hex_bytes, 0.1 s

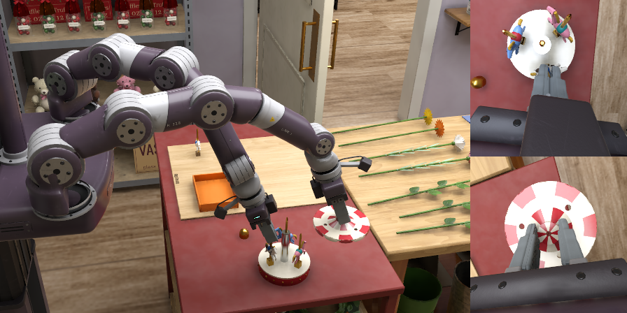R 264 870 1101, 35 93 2, 6 0 -100, 28. L 97 968 1132, 38 93 1, 2 0 -100, 4. Base. Camera 1093, 0 54 84, 100 -1 0

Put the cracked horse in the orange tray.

800800800800800800CDD80F8037D4800800800FFC800800800
